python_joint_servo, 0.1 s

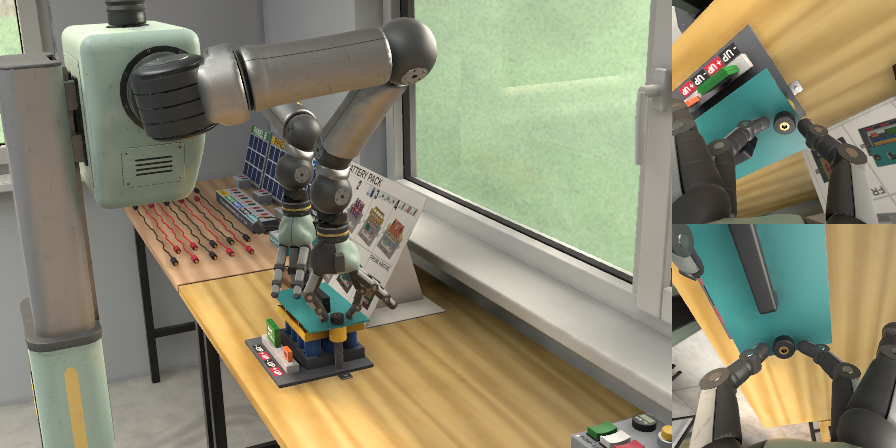R joints 100 9 -132 117 -49 -8 -159, 373 -60 122, 0 0 -100, 99 -17 0, 32, tips 0 -26 144, 23 103 129, 0 24 147, -23 102 129. L joints 81 33 -109 121 -73 -19 48, 373 131 122, 0 0 -100, 61 79 0, 32, tips 0 25 145, 23 -102 129, 0 -24 147, -23 -103 129. Torso joints 802. Base. Camera -179 -1441 754, 36 89 -29, 92 -39 -4
right.servo_j([1.751, 0.159, -2.303, 2.048, -0.863, -0.142, -2.772])
right.gripper.move(0.032)
right.move_thumb(0.000, -0.026, 0.144)
right.move_index(0.023, 0.103, 0.129)
right.move_middle(0.000, 0.024, 0.147)
right.move_ring(-0.023, 0.102, 0.129)
left.servo_j([1.409, 0.577, -1.901, 2.105, -1.267, -0.333, 0.845])
left.gripper.move(0.032)
left.move_thumb(0.000, 0.025, 0.145)
left.move_index(0.023, -0.102, 0.129)
left.move_middle(0.000, -0.024, 0.147)
left.move_ring(-0.023, -0.103, 0.129)
torso.move(0.802)
base.move(0.000, 0.000, 0.000)

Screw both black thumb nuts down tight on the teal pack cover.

right.servo_j([1.749, 0.159, -2.301, 2.046, -0.865, -0.141, -2.762])
right.move_thumb(0.000, -0.025, 0.144)
right.move_index(0.023, 0.102, 0.130)
right.move_middle(0.000, 0.022, 0.147)
left.servo_j([1.411, 0.578, -1.902, 2.105, -1.266, -0.332, 0.837])
left.gripper.move(0.031)
left.move_index(0.023, -0.102, 0.130)
left.move_middle(0.000, -0.024, 0.146)
left.move_ring(-0.023, -0.102, 0.129)
